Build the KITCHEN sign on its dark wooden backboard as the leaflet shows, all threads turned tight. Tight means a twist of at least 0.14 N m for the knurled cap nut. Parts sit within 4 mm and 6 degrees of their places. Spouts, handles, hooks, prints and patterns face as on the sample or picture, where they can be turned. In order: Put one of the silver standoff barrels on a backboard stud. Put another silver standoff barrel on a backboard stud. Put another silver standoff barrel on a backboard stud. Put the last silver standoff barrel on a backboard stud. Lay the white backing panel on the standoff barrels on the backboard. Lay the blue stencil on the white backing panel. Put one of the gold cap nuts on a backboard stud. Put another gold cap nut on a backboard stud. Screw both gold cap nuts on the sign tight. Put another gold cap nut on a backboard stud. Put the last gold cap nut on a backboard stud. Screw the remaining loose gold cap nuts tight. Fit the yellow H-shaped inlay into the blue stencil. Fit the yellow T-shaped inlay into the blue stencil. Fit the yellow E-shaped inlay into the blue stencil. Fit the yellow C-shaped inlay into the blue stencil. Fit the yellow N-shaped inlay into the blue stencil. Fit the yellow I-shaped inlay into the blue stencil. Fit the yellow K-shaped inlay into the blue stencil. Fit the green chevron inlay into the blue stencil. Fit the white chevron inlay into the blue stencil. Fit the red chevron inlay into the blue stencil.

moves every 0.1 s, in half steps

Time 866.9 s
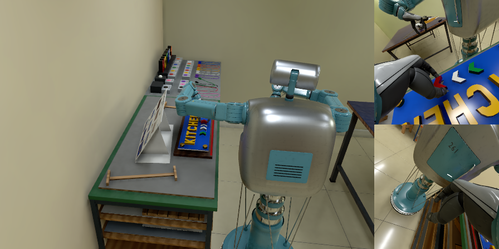C530 R634718626500600500467500406022t515521624i515572625m506543574e699671616 L533727650496594467401500512020t515477624i515431626m506455562e501678604

L502520500
L500512500
L500508500
L500508500
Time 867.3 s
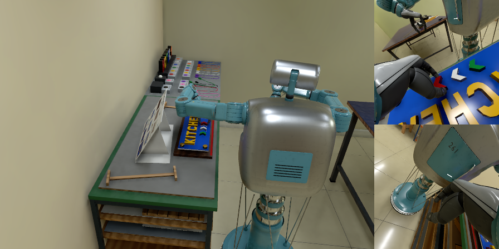C530 R634718626500600500467500406022t515521624i515572625m506543574e699671616 L533730650496594467401500512020t515477624i515431626m506455562e501679603

hold
hold
L500504500500498500500t501488497i501512497
Lt500496499i500504499
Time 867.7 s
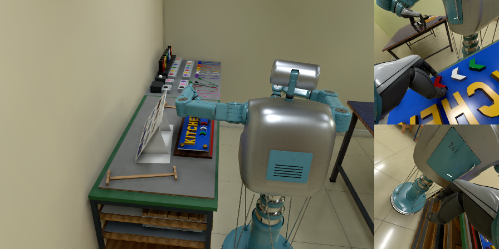C530 R634718626500600500467500406022t515521624i515572625m506543574e699671616 L534730650496594467401500512020t516478624i515431626m506455562e501679603

Lt500501500i500499500
L500502500t500501500i500499500
L500498500500502500500t500502500i500498500
L500494500t500502500i500498500
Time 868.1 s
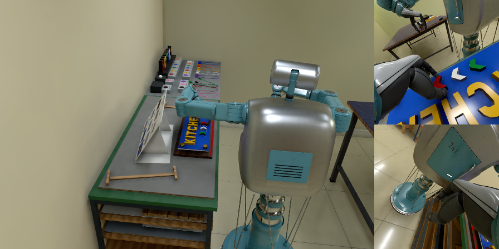C530 R634718626500600500467500406022t515521624i515572625m506543574e699671616 L534730650496594467401500512023t516480624i515429626m506455562e501679603

L500484500t500505500i501494500m500501502
L500476500t500503500i500495500m500501505
L500482500i500497500m500501506
L500492500m500500506
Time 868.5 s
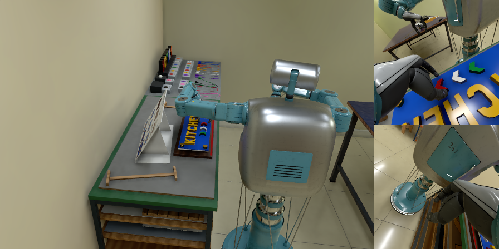C530 R634718626500600500467500406022t515521624i515572625m506543574e699671616 L534727650496595468401500512028t515483624i515423626m506456567e500678603

Lm500500506
Lm500500505
Lm500501504
L500500500504500500500t500494500i500506500
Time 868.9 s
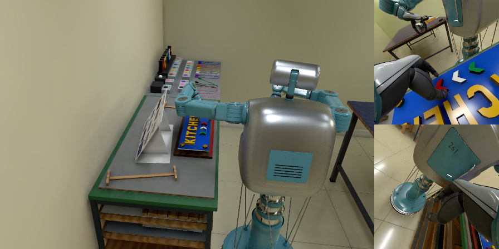C530 R634718626500600500467500406022t515521624i515572625m506543574e699671616 L534726650496595468401500512028t515483624i515423626m506456573e500678603

L500498500510500499500t500488500i500512500
L498496500516500499500t500488500i500513500
L498494498518500496500t500489500i501512500
L498496498518500496500t500492500i500507500
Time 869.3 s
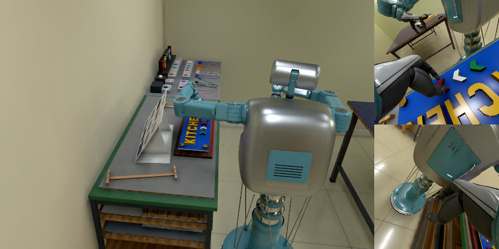C530 R634718626500600500467500406022t515521624i515572625m506543574e699671616 L533726650497597477401500512009t515471624i516437626m506457574e497677600

L500498500518500498500t500497500i500504500
L500500500520500498500t500497500
L498502500520500498500t500497499i501505498
L498502500518500498500t500498500i500501500
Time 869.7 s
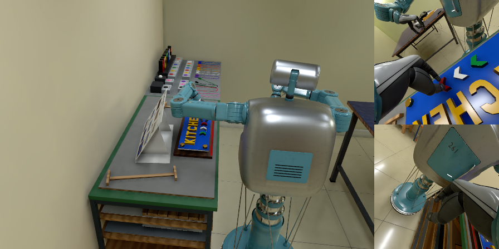C530 R634718626500600500467500406022t515521624i515572625m506543574e699671616 L533726651499600491401500512002t516466624i516441625m506457574e494675594

L500504500518500498500
L500508500514500497500
L500510500
L500512500
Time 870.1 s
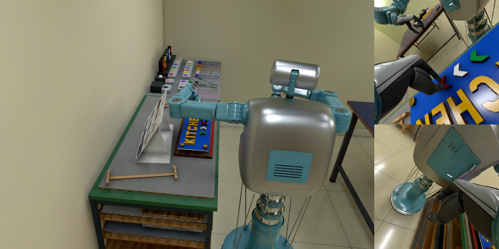C530 R634718626500600500467500406022t515521624i515572625m506543574e699671616 L533727651500600500401500512001t516465624i516441626m506457574e492674590

L500514500
L500514500
L498516498t499500500
L498518498i500498500
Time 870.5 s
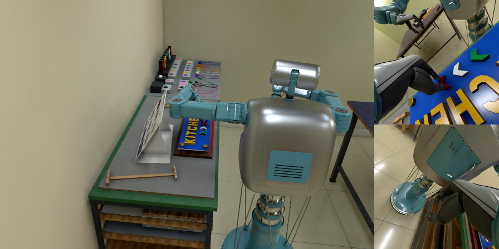C530 R635718626500600500467500406022t515521624i515572625m506543574e699671616 L533728651501600501401501512001t516465624i516442626m506457574e492675590

hold
hold
hold
L502486498t499503500i499495500
L508454497t499510500i499488500
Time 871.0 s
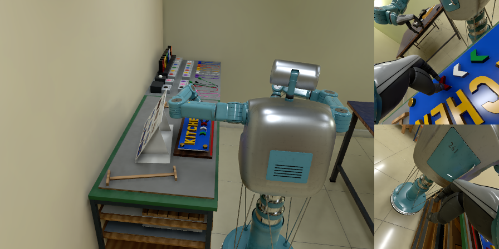C530 R634718627500600500467500406022t515521624i515572625m506543574e699671616 L534726651500600500401500512004t515467624i515439625m506457574e492674590

L524422498t500515500i500484500
L540410494t500517500i500484500e503480510
L548410494t500518500i500484500e505478516
L550418493500502500500t500517500i499485500
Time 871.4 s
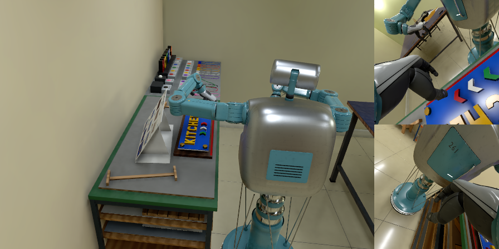C530 R634718626500600500467500406022t515521624i515572625m506543574e699671616 L542708650500600500401500512034t515487625i515419625m506457574e492670592

L546432494i500489500
L538444496
L520468498
L506488499
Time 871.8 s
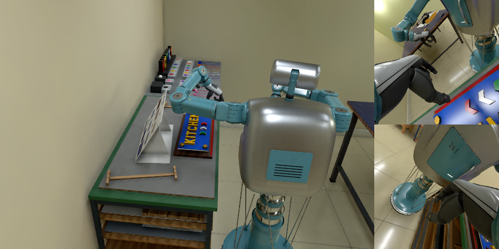C530 R634718626500600500467500406022t515521624i515572625m506543574e699671616 L548698649500600500401500513047t515496624i515411625m506457574e494669596

hold
hold
hold
hold
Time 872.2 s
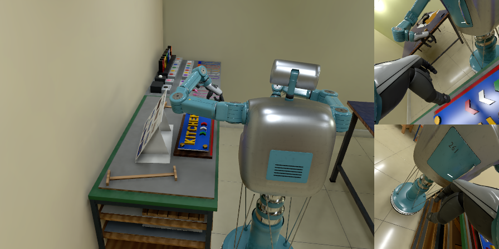C530 R634718626500600500467500406022t515521624i515572625m506543574e699671616 L548698649500600500401500513047t515496624i515411625m506457574e494669596

hold
hold
hold
hold
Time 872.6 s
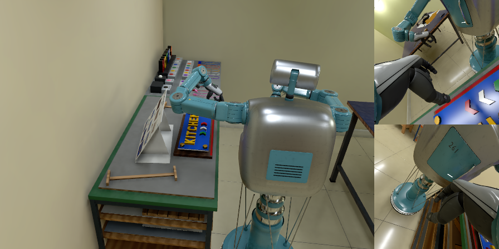C530 R634718626500600500467500406022t515521624i515572625m506543574e699671616 L548698649500600500401500513047t515496624i515411625m506457574e494669596

done
